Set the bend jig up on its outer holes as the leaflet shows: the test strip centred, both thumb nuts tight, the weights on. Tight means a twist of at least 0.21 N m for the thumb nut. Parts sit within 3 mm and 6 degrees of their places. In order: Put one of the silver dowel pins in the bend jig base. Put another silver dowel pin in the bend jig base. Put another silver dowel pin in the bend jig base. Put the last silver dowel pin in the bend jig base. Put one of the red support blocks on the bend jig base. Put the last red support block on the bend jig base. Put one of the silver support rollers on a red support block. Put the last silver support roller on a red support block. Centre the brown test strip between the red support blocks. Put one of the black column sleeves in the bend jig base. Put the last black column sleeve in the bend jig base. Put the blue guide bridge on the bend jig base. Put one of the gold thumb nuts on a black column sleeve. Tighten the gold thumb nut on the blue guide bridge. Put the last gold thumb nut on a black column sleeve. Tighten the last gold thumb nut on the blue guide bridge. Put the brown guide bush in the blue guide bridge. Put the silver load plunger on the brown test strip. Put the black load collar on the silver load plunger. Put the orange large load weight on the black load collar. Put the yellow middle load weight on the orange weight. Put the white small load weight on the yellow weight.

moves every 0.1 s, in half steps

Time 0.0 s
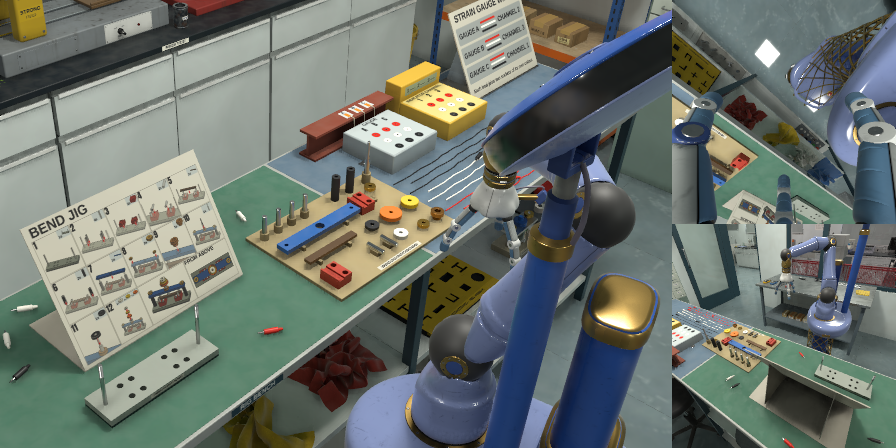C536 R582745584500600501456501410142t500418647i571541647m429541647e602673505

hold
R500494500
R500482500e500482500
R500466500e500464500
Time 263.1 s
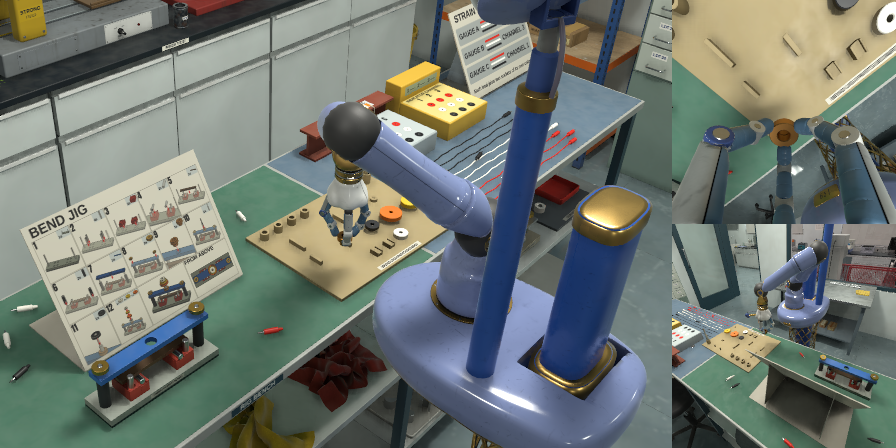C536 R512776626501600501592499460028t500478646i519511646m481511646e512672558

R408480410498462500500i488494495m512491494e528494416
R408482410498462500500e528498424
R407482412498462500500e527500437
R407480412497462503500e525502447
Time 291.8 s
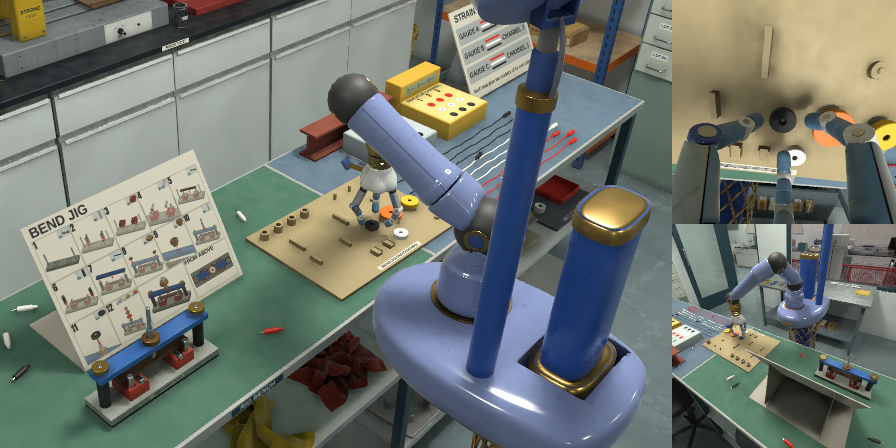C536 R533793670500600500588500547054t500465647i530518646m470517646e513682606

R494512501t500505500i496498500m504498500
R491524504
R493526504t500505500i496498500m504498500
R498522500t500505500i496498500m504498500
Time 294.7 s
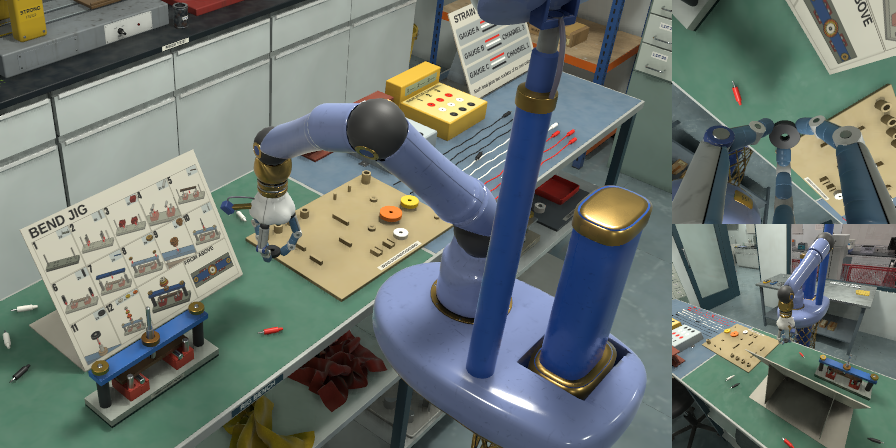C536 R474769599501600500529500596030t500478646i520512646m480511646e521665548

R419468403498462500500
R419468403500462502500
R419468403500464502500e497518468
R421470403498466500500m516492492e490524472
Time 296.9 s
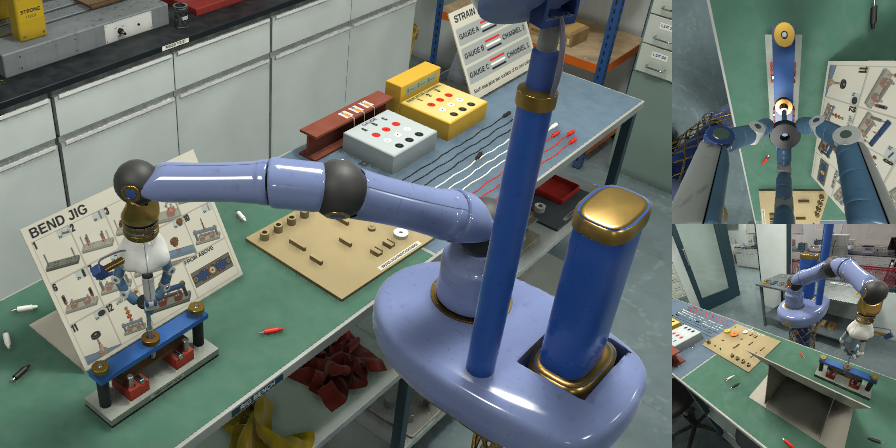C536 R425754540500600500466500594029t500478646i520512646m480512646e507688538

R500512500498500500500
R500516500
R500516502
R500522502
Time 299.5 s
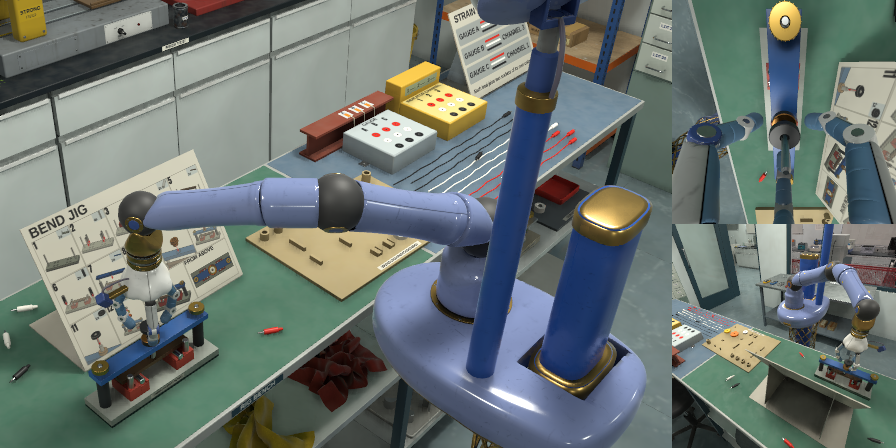C536 R425769540499600499466500594059t500462647i532519647m468518647e506693535

hold
hold
hold
hold
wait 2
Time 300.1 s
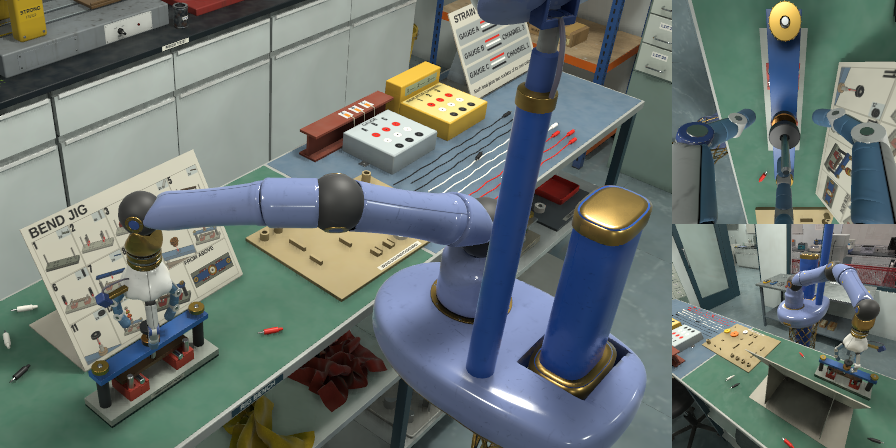C536 R425769540499600499466500594073t500456647i538522646m462522646e506693535

R500484500
R500460500
R503430503
R508408508
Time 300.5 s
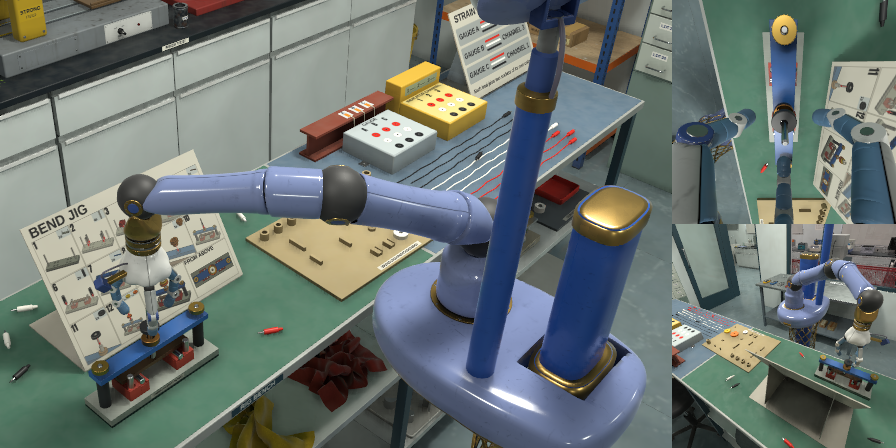C536 R425761540499600499466500594073t500456647i539522646m461522646e507690536

R525422531500506500500
R554470566500512498500
R573508588500518498500e548438493
R579522597502520498500e544446496
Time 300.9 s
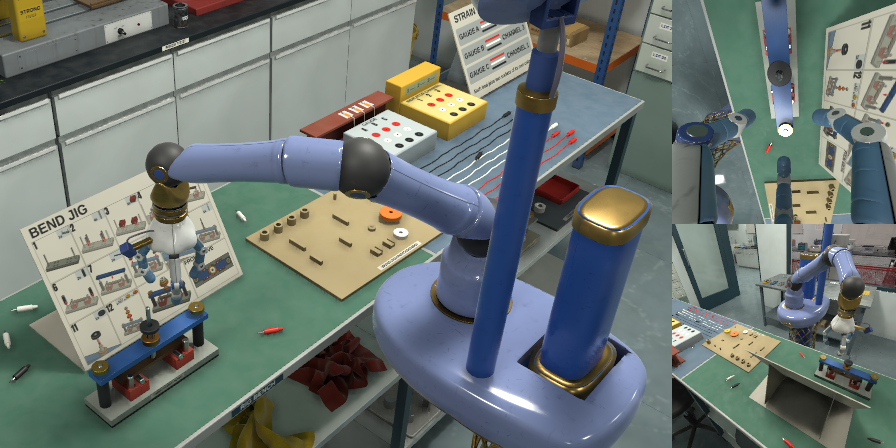C536 R437753554499600499476501597073t500455647i539522646m461522646e515677537

R581524597502522498500e536454506
R581526595502524498500e531460511
R579526595502526498500e524468517
R579524595502528498500e519472520
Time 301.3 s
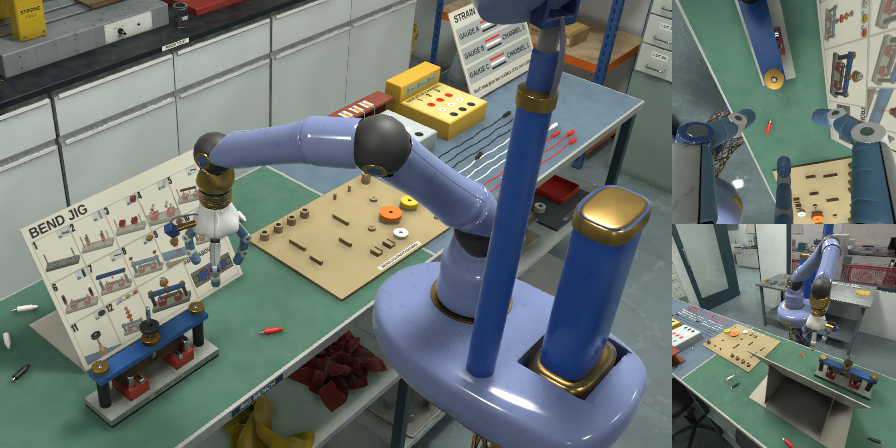C536 R454759574499600499493501600073t500455647i539522646m461522646e522668540

R579524595502530498500e515476521
R579526595502530500500e510482524
R579526595502532500500e504486528
R579524595502532498500e497490531
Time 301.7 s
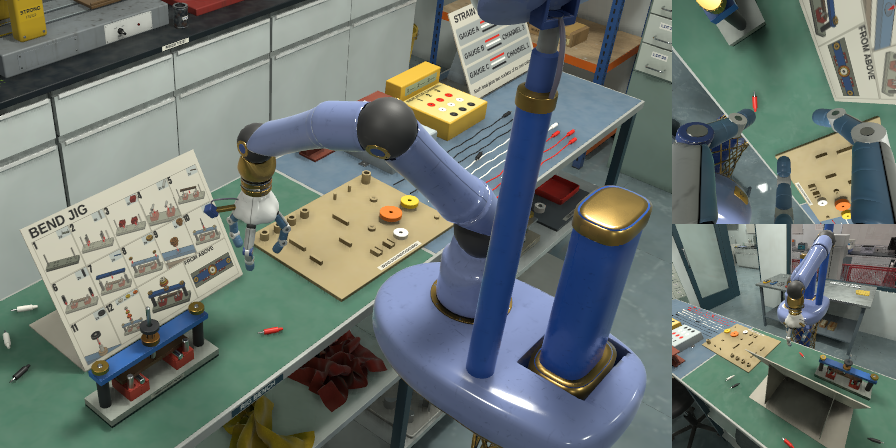C536 R470764595499600499517501599073t500455647i539522646m461522646e525663545

R578524593500532498500e491492535
R578524593500532498500e488496540
R578524593502532498500e487500542
R576524594502534500500e484504547
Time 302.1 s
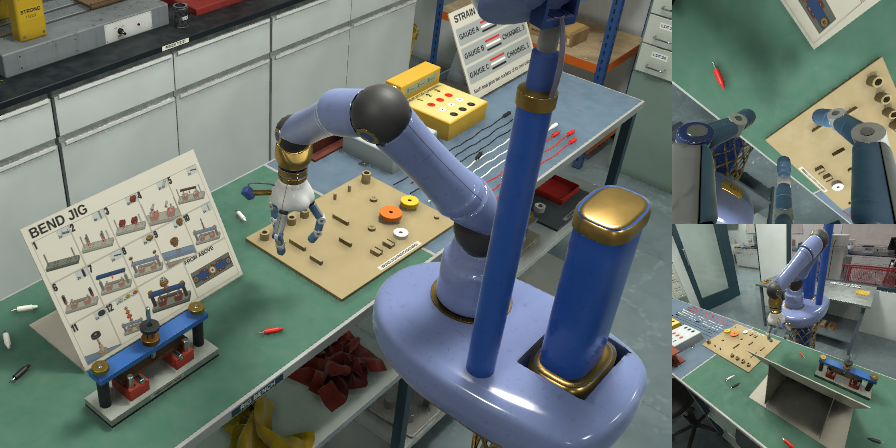C536 R485769612500600499537501593073t500455647i539522646m461522646e522662555

R576522594502534500500e479508552
R578522593502532498500
R578524593502530498500
R576524592502530500500
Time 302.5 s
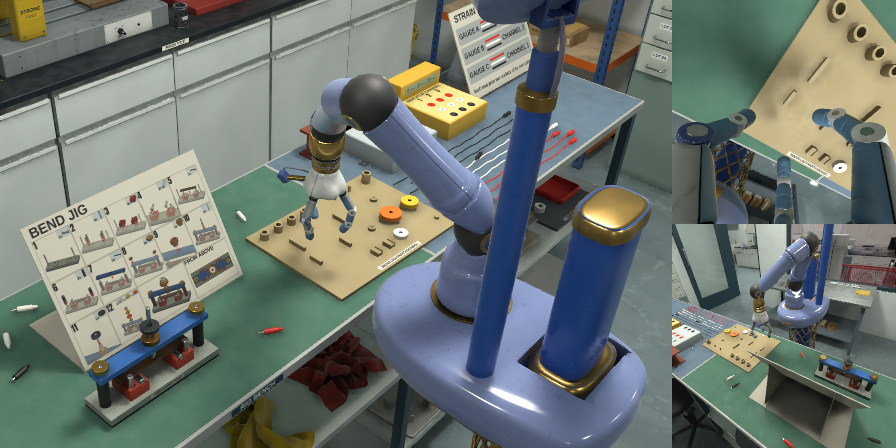C536 R502774633500600499558501581073t500455647i539522646m461522646e518664568

R578524591502530500500e480524574
R578522593502530500500e481530578
R576522594502528500500
R576524594502526500500
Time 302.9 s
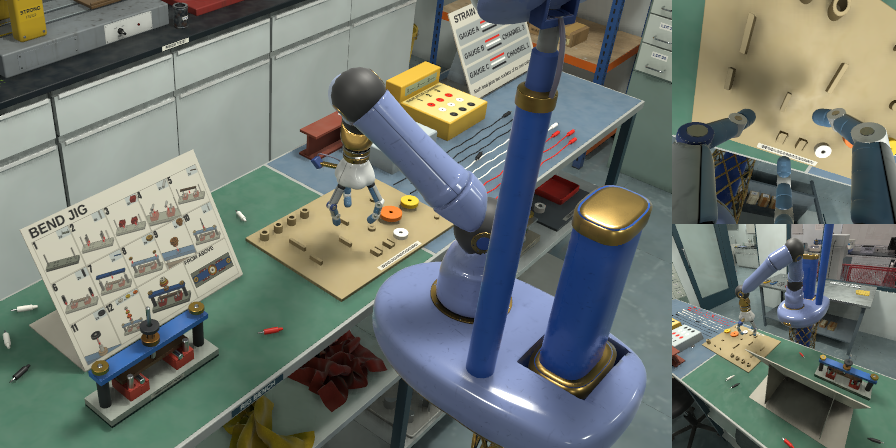C536 R520780655500600499576501565073t500455647i539522646m461522646e515670586

R578524593502524498500
R576522592502522500500
R574522590502520500500e511542586
R573520586502518500500e515546583
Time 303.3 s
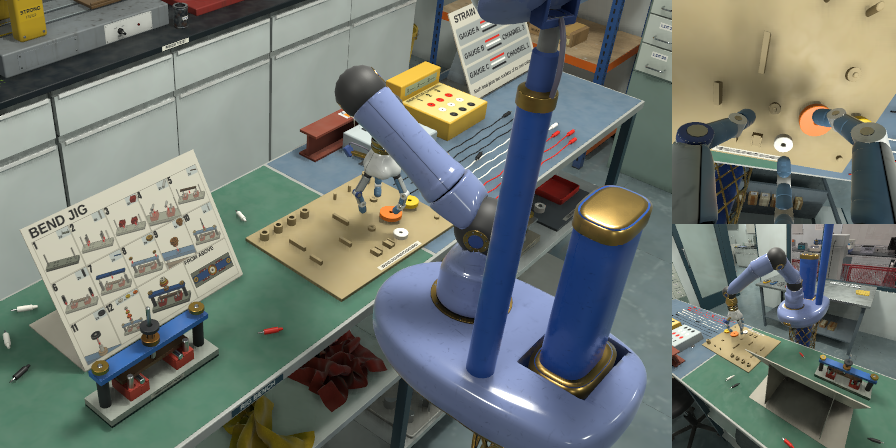C536 R537785675500600499586500551073t500455647i539522646m461522646e516678606

R556524567502512500500
R536530541502508500500
R517526521
R506512507
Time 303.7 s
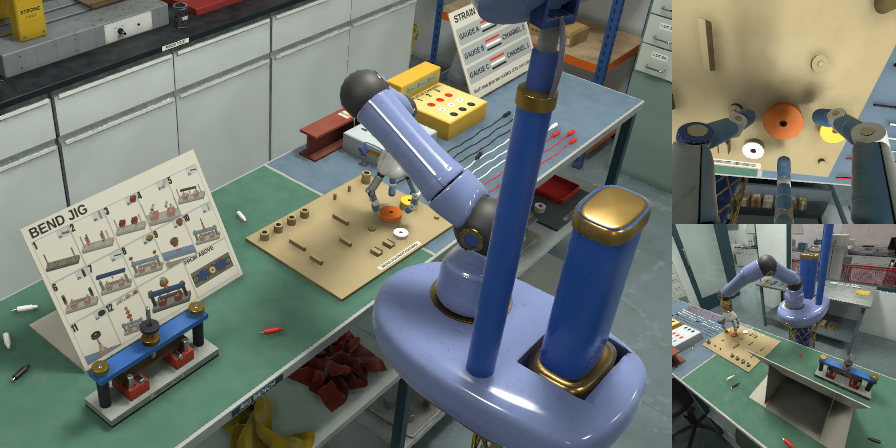C536 R544790683501600499588500547073t500455647i539522646m461522646e519685618

hold
R498500498
hold
hold
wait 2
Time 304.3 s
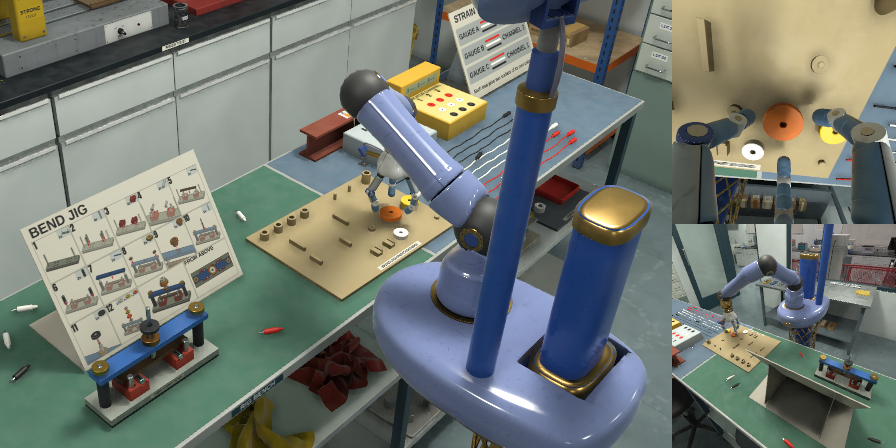C536 R544791683500600500588500547073t500455647i539522646m461522646e519685617

R500514500t500505500i496498500m504498500
R500530500
R500534500t500505500i496498500m504498500
R500528500t500505500i496497500m504498500
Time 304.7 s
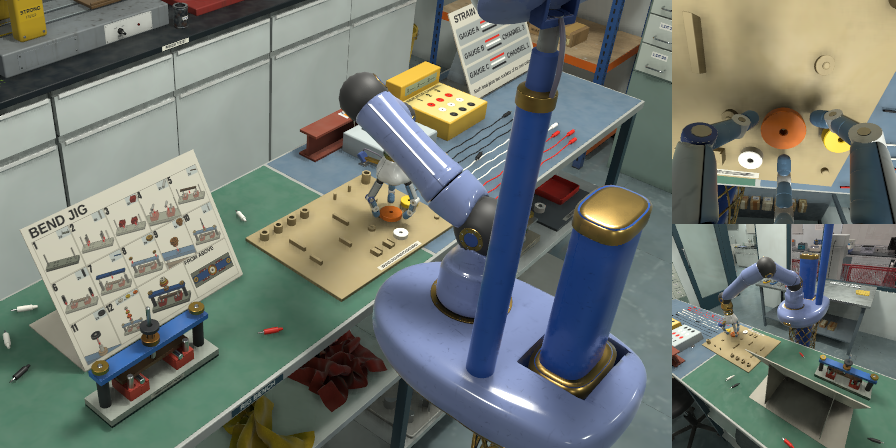C536 R544796683500600500588500547065t500460647i535521646m465520646e519688619

R500516498t500505500i496497500m504498500
Rt500505500i496497500m504497500
Rt500505500i496498500m504497500
R500498500t500505500i496498500m504497500
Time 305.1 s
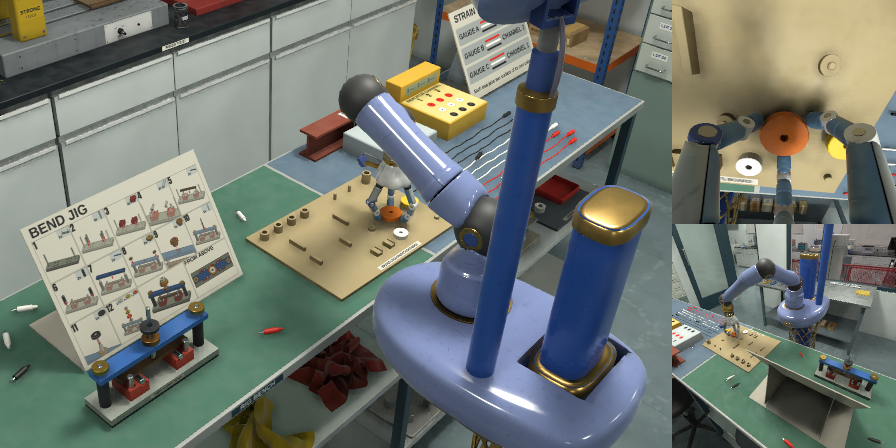C536 R544798683500600500588500547054t500466647i531518647m469518647e519689620

Rt500505500i496498500m504498500
Rt500500499i496498500m500501500
Rt500507498i492496498m508496498
Rt500513495i484491494m517490494
R500496500t500519493i478487490m524486490
R494474493
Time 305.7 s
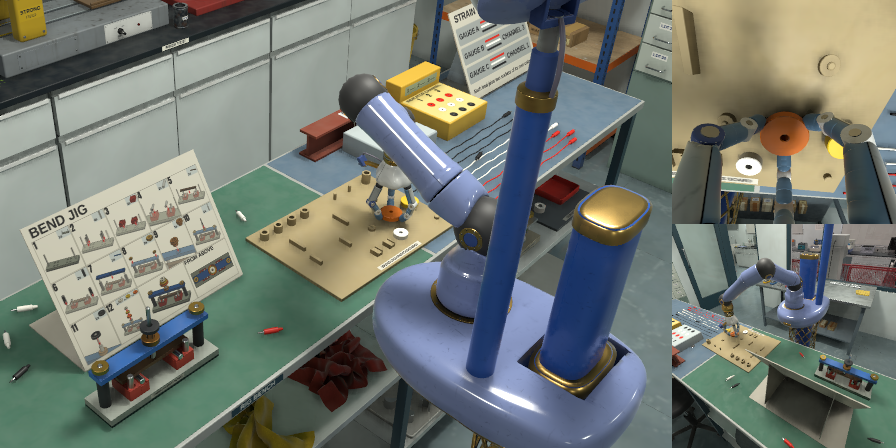C536 R543797683500600500588500547049t500469646i528516646m471517647e519689620

R486454483500496502500m522487490
R463452455500490502500e485458444
R441460427500484500500
R427468412500480498500
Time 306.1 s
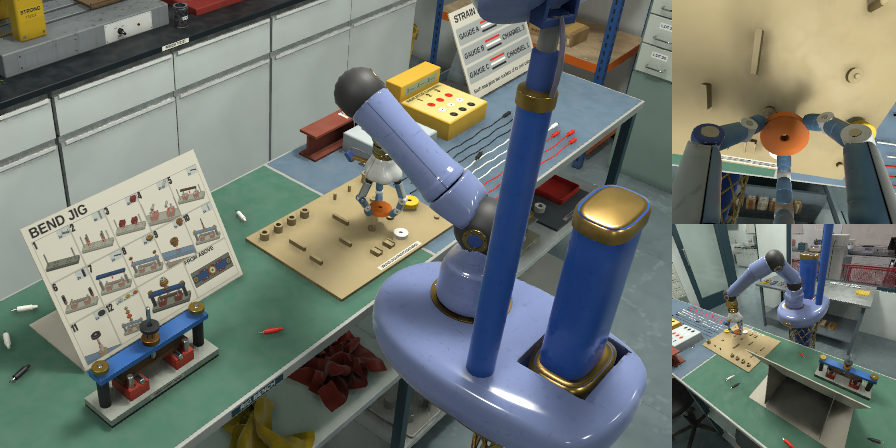C536 R534788672500600501584500555048t500469646i528516646m472517646e516680608

R424472406500478500500
R424472406498474500500e489462404
R421472405498472500500e495466405
R421472405498470498500
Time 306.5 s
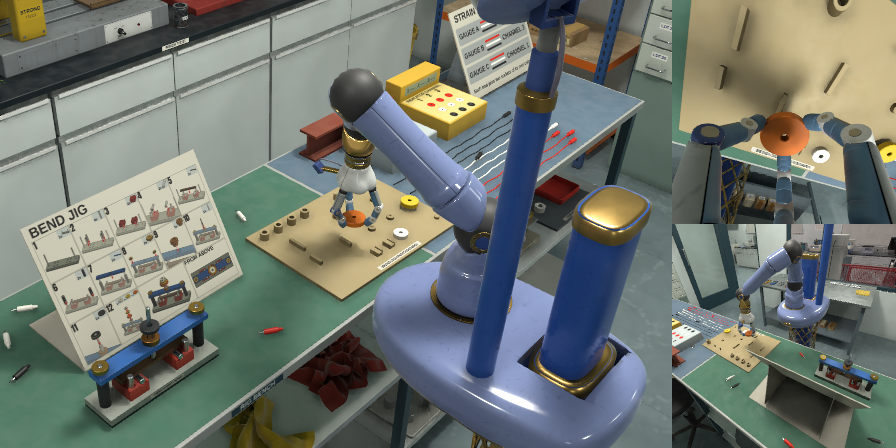C536 R517782651500600501572499570048t500469646i528516646m472517646e514671588

R422472407498468498500
R422472407498468500500
R422472407498466500500
R424474408498466500500e518484426
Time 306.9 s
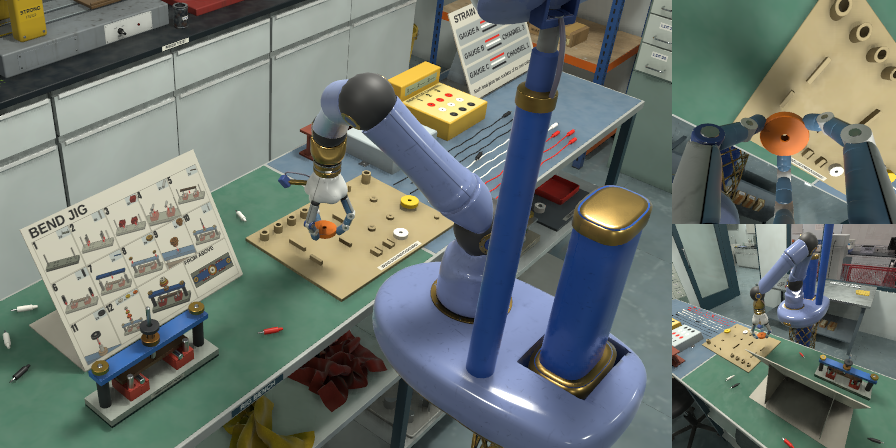C536 R500776631500600501552499585048t500469646i528516646m472517646e518665570

R422474409498464500500
R422472407500464500500
R422470407500464500500
R424472406498462500500
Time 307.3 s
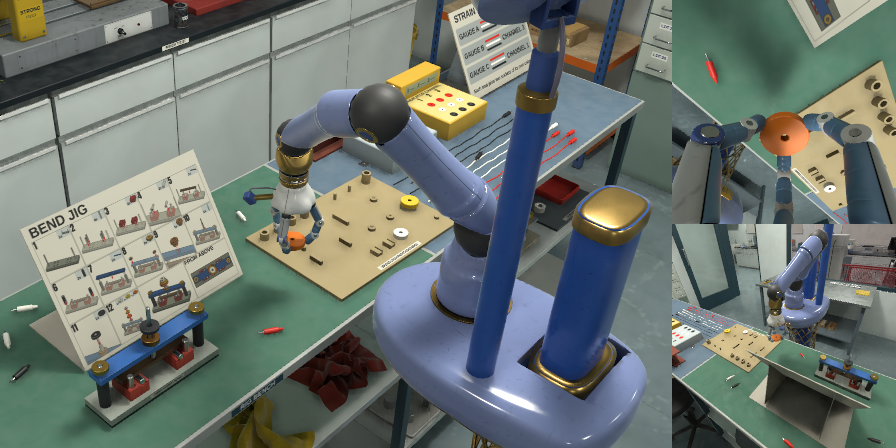C536 R484770611500600501527499596048t500469646i528516646m472517646e522662555

R422472409498462500500e511502457
R422472409498464500500
R422472407498464500500
R424472408500466500500
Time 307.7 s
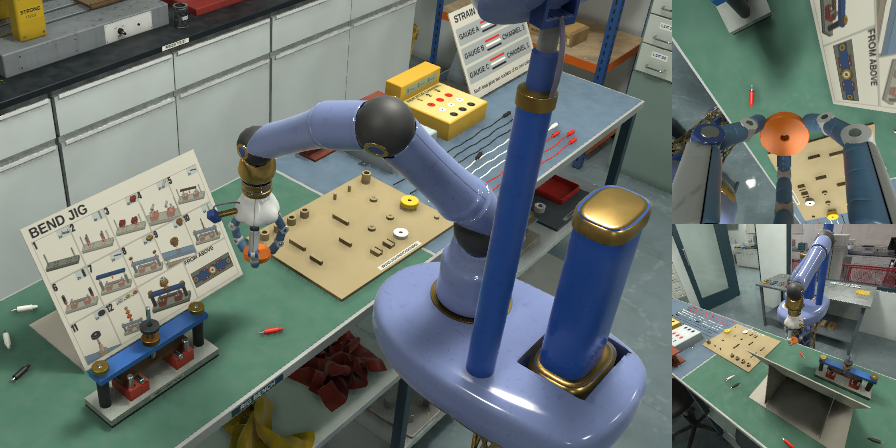C536 R469765593500600501503499600048t500469646i528516646m472517646e524663547

R424472406500466500500
R422472407498466500500e490522474
R422472409498468500500e482528475
R422472409498470500500t500517494m521486490e479530480
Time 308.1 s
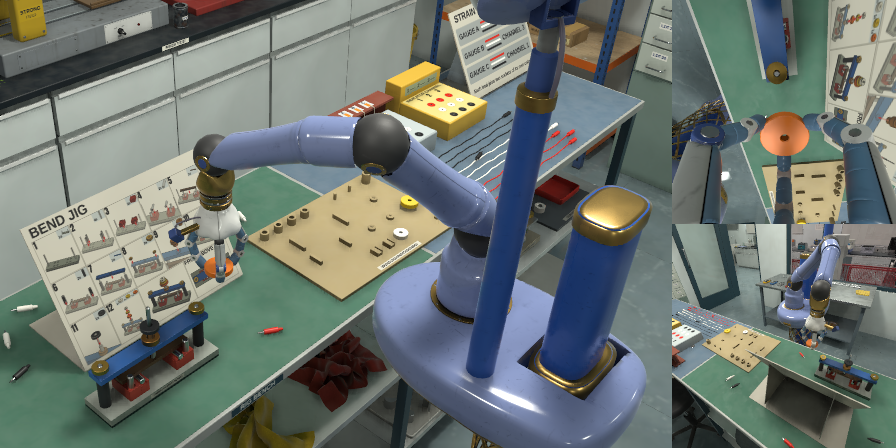C536 R450758571501600501476499597048t500469646i528516646m472517646e522668541

R422472407498472502500e474534485
R424472408498474502500e469540489
R424472408500476502500
R425474412500478500500
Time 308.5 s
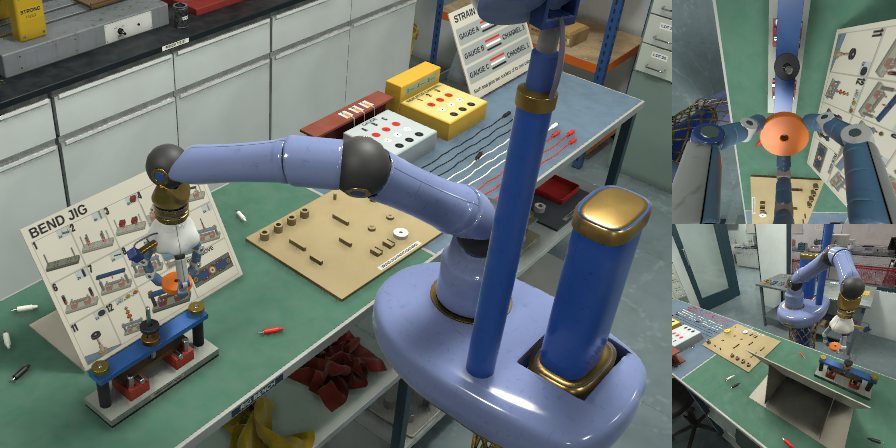C536 R434752551500600502458499591048t500469646i528516646m471516646e515677538

R431480419498482500500
R450498444498488502500
R472514467498494502500
R487512487
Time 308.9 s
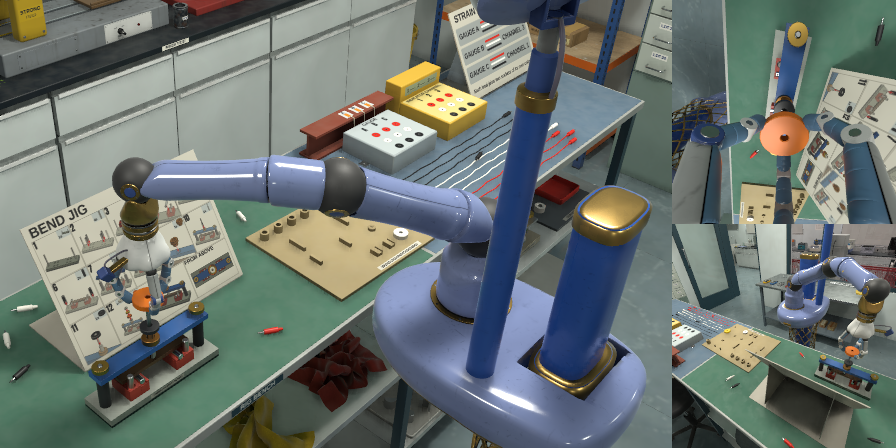C536 R425753540500600501450499587048t500469646i528516646m471516646e507688539

hold
R500498502498500500500
hold
hold
hold
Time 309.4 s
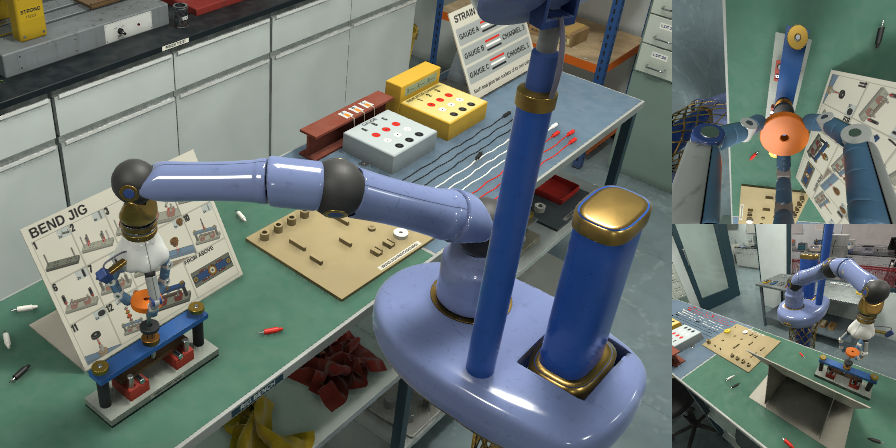C536 R425753540500600500450500587048t500469646i528516646m471516646e506689540

hold
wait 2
R500506502500500502500
R502512502
R502514500502500502500
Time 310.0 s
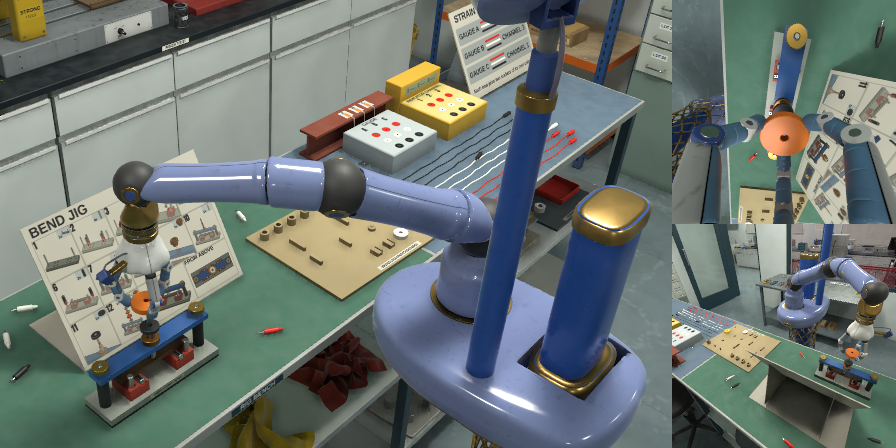C536 R425755540499600501451499587048t500469646i528516646m471516646e507689539

R500514500
R500518500
R502524500
R502532500
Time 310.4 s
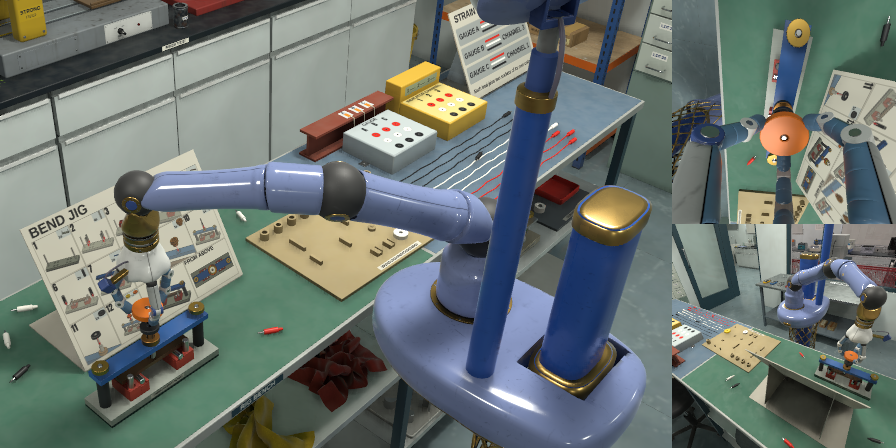C536 R425758540499600501451498587048t500469646i528516646m471516646e507690538

R500536500
R500530500
R500520500
R500510500
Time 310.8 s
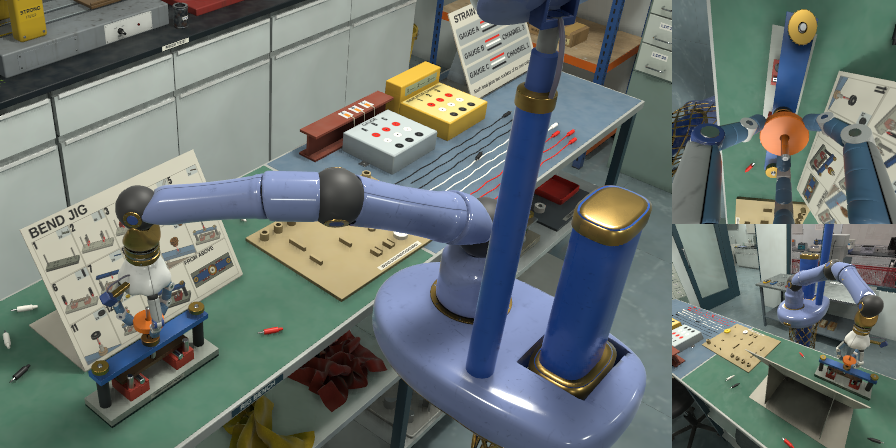C536 R425766540499600501451498587048t500469646i528516646m471516646e506692537

R500502500
hold
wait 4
Rt500509498i489493496m511493496
Rt500500501i499500500m501500500
